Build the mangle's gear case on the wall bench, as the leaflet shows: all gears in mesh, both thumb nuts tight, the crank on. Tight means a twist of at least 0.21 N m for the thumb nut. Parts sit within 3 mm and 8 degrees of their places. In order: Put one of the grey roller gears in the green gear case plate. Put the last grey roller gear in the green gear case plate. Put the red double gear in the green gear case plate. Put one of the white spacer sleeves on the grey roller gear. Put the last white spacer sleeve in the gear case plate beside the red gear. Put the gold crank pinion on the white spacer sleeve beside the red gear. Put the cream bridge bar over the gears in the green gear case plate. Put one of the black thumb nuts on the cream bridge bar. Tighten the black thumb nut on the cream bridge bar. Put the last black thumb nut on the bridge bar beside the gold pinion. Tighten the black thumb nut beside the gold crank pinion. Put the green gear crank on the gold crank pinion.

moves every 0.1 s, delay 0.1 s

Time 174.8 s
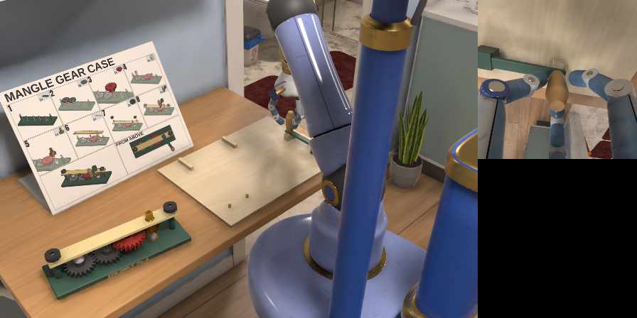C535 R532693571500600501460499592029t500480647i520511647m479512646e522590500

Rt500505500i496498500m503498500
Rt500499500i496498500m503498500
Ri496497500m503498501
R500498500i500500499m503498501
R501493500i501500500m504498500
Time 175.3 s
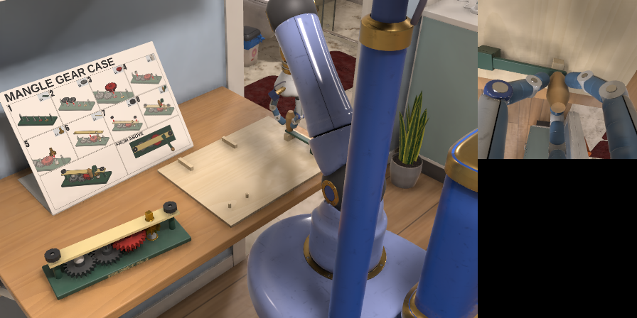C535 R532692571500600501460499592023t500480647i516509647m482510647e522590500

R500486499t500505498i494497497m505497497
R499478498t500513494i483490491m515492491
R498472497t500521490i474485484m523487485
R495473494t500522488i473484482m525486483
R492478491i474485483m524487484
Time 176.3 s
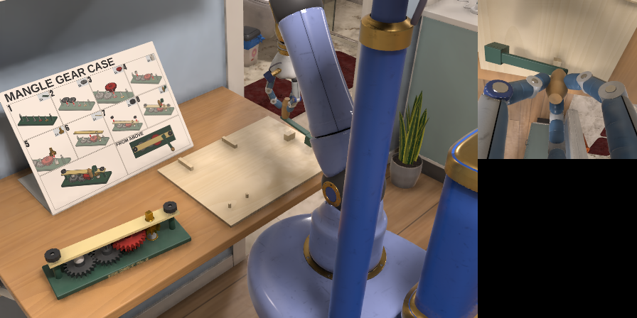C535 R528677566499600501460499592019t500482646i514509646m484508646e523583491

hold
R498499499499499500500
R488499494499492500500
R470498484499481499500
R449496470499468499500e488490477
R432494455499454499500e487486468
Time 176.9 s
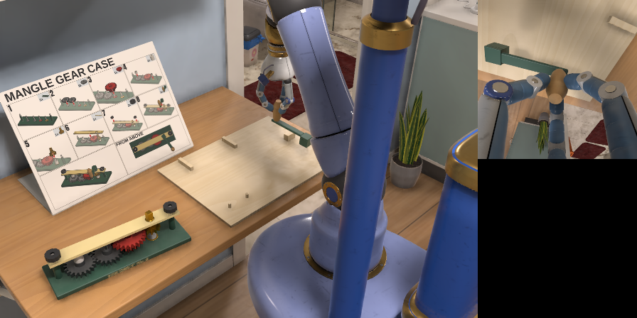C535 R516677560500600499438501578019t500482646i514509646m484508646e520581486

R420493437498440499500e490483460
R416491419498430498500i475484483m525488485e496482454
R418489400499420497500e503481449
R428488384500411497500e513481448
R446487376500407497500e522482453
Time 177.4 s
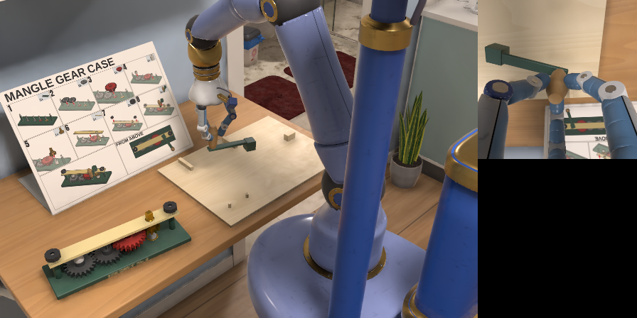C535 R474672515505600503410505456019t500482646i514508646m484509646e519571461

R467488380500410498500e529485460
R485490393501418499500
R498492412501429499500
R504494434500443499500
R507496453500458499500
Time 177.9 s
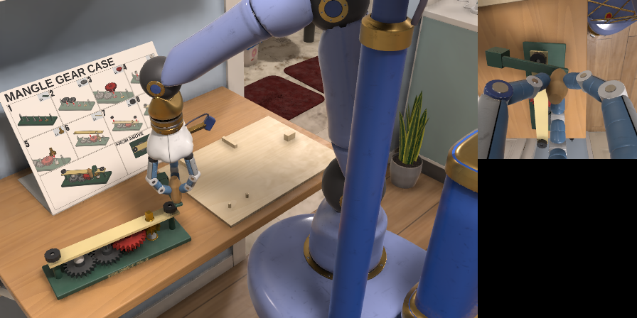C535 R464668464499599510528510404019t500482646i515508646m485509646e535565446

R506497469499472500500
R504498484499486500500m523486485
R501499495499495500500
hold
hold
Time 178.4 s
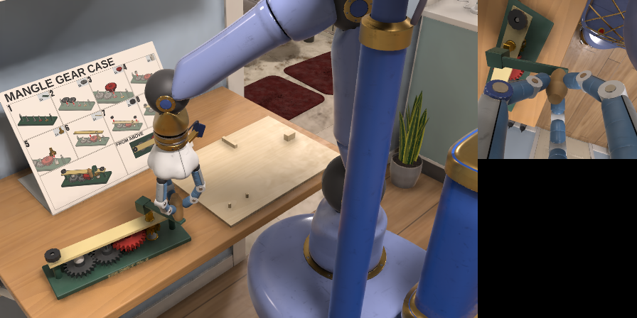C535 R466667455497599509553510416019t500482646i515508646m485509646e539565445

R501501501499504502500
R501503502499506503500
R502505502499506503500i474486483m522485485
R501505502499506502500
R501506501
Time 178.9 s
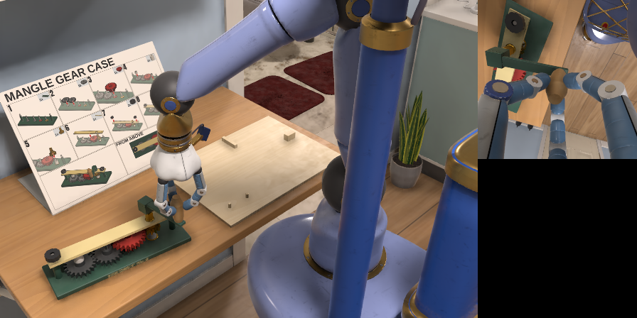C535 R466669456494599508545510411019t500482646i514508646m484509646e539565445

R501507501500501501500
R500509500
R500509500
R500508500
R500507501
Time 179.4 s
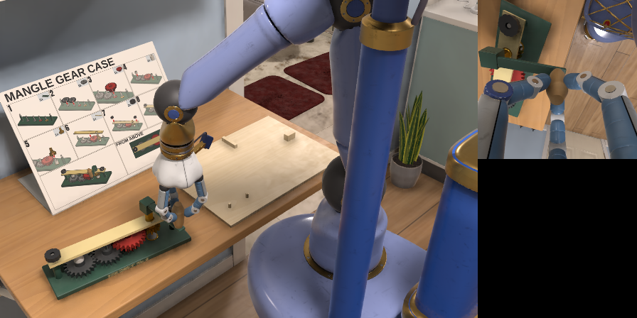C535 R466674456493599508544511411018t500483645i514509646m484510646e537565445

R500504501
Ri473485482m523484485
hold
hold
hold
R500498499
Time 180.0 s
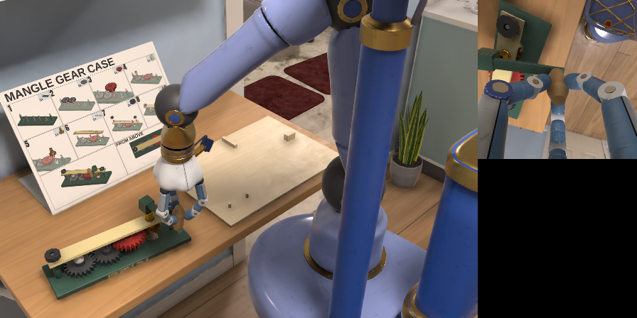C535 R466675456493599508544511411018t500484645i514509647m484510646e537565445

R500497498
R500496497
R500495497
R500494497
R500495498
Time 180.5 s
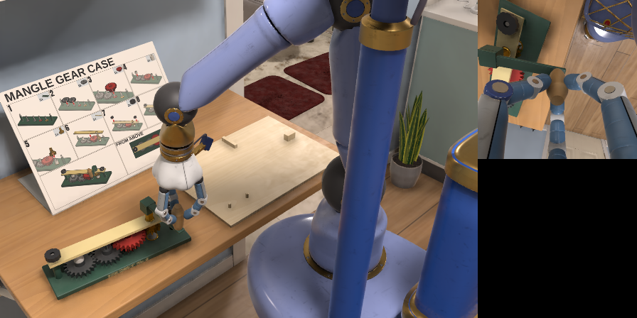C535 R466672455493599508544511411019t500483645i513509646m483509646e538565445

R500497499
hold
hold
R500499500500499500500
R500498500500498500500
R501497500500498500500
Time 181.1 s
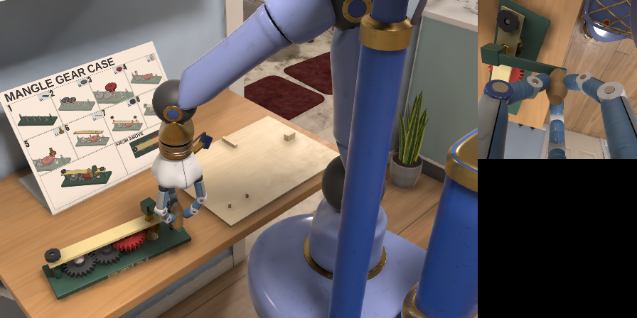C535 R466672455493599508546510412019t500483646i513509646m483509646e538565445

R501497500500498500500
hold
hold
Rt499520489i474485481m525486484
Rt499520489
Rt499520489
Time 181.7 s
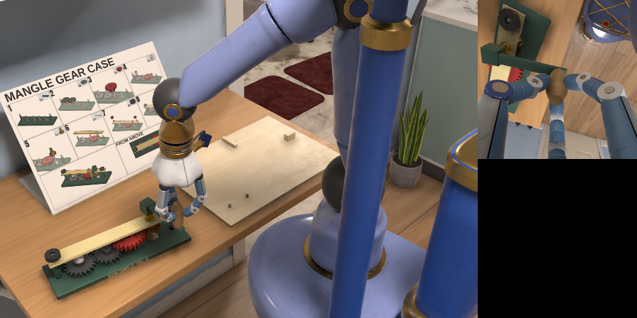C535 R467671455493599508547510412019t500483646i513509646m483509646e539565445

R499497500499500499500t499520489
R499496501497500498500t499520490i475485482
R499498501t499520490
R500501501499500499500t499520489
R500502500t498521489
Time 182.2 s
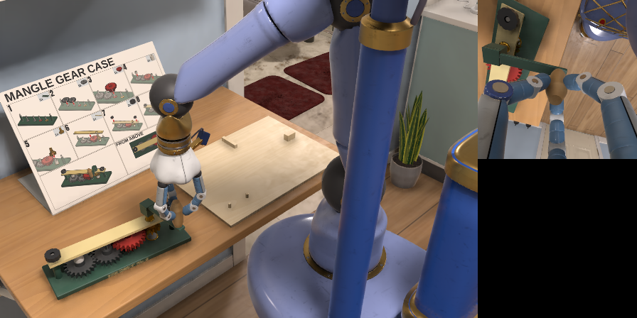C535 R466671455495600505547506412019t500482646i513509646m483509646e537565445

R500503500t498521489
R500503500t498521489
R501503500t498521489
R501502500t498521489m526486484
Rt498521489
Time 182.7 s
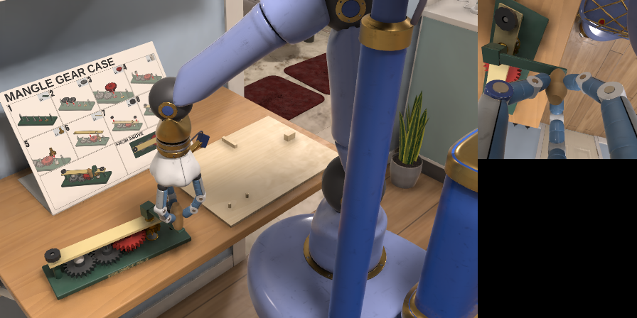C535 R466673455496600505547506412019t500483646i513509646m483509646e536565445

Rt498521489
Rt498520488i476485482
Rt498520488
R500500500t498521489
R499502501499500499500t498520489
R499502501t498520489i476485483m526486483
R499502502t498520489
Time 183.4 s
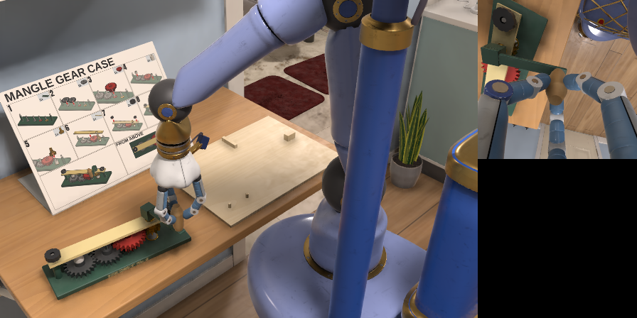C535 R466674455497600504547505412019t500483646i513509646m483509646e535565446

R501502502499498500500t498520489
R502503503499497499500t498520489
R502501503500496499500t498520489m526487483
R502500503500496500500t498520489
Rt498520489
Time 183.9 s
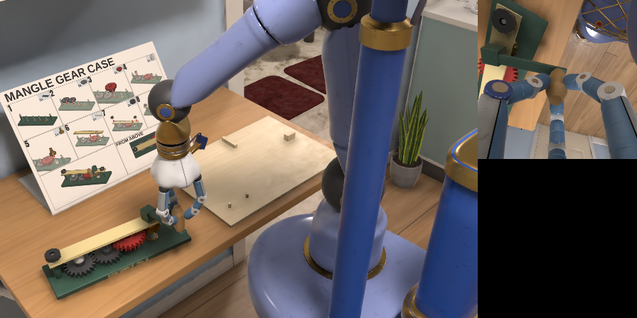C535 R467675456497600503552504415019t500483646i513508646m483509646e534565446

Rt498520489
Rt498520489m526487484
Rt498520489
Rt498520489i477485483
R501501499502500502500t498520489
R502503498503500504500t498520489
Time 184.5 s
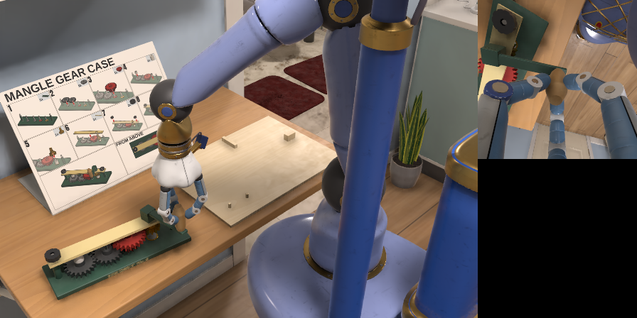C535 R467675456495600504552506415019t500483646i514509646m484509646e535565446

R503504498503500504500t498520489m526486483
R502504498503500503500t498516492i482488488m521489488
Rt499505498i493496497m507496497
Rt500499500i500501500m499500500
Rt500499500i501500500m499501500
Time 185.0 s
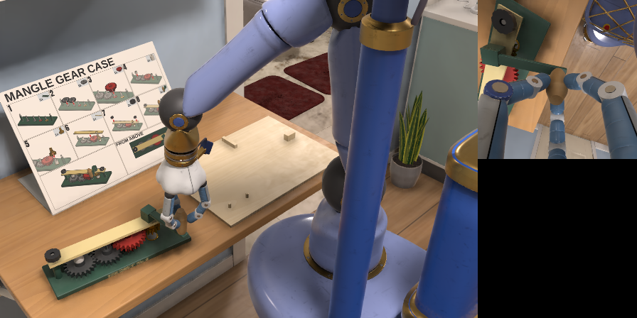C535 R468677456492599508552511415022t500481646i515510647m482510647e537565445

Rt500498500i501500500m499501500
Rt500498500i502500500m499501500
Rt500494500i506503500m496502500
Rt500489500i513506499m491505499
Rt500484500i519510498m485508499
Rt500485501i515508500m487508500
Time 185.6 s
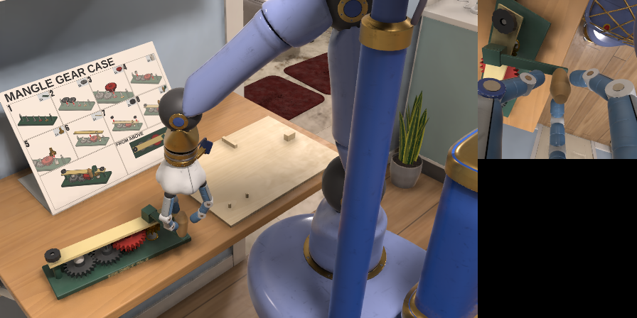C535 R468677456492599507552511415044t500470646i527515646m474515646e537565445

Rt500490500i508505500m491505500
hold
R500498500
R500490500
R500480500
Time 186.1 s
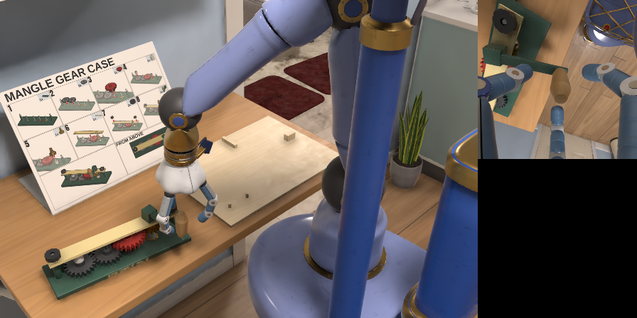C535 R467675456492599508552511415064t500460646i535520646m465520646e538565445

R500472501
R499467502499500499500
R494462505497500497500
R490460508495500495500
R489467509496500495500
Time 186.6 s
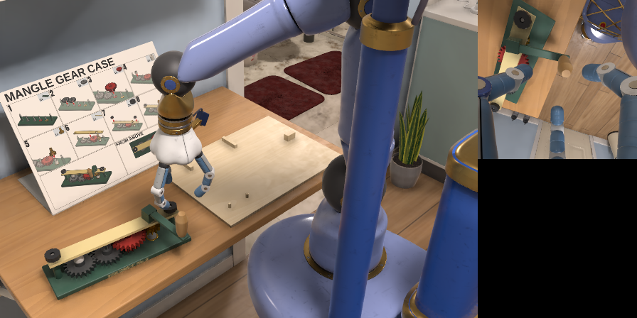C535 R465657458495600504552506415064t500460646i535520646m465520646e543564445

R491476507497500496500
R495485504498500497500
R497491503498500498500
R498495502
hold
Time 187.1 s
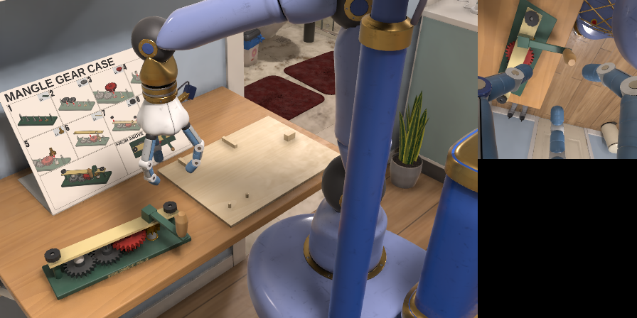C535 R463649460500600500552500415064t500460646i535520646m465520646e540565445

hold
hold
hold
hold
hold
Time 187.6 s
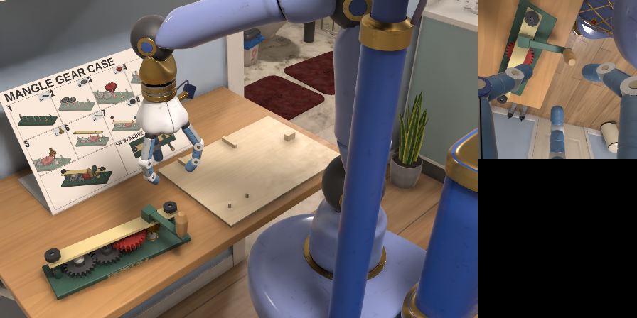C535 R463649460500600500552500415064t500460646i535520646m465520646e540565445

hold
hold
hold
hold
hold
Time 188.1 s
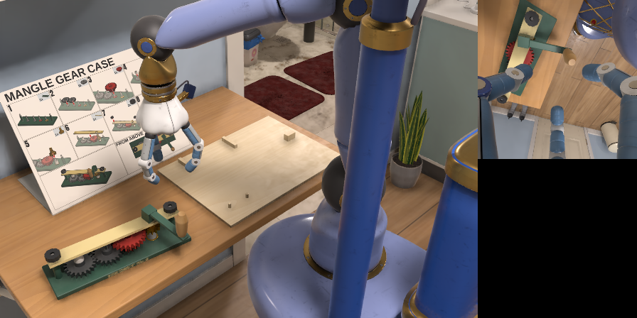C535 R463649460500600500552500415064t500460646i535520646m465520646e540565445

done
